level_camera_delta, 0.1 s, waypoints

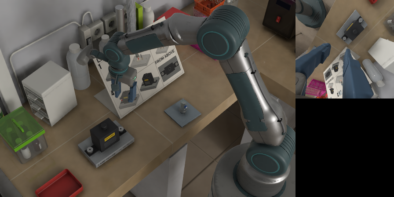R -106 1033 938, -5 99 12, -91 -9 40, 40. Camera 1328, 0 75 66, 100 0 0

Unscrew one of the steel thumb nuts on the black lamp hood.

R466508482501524506500
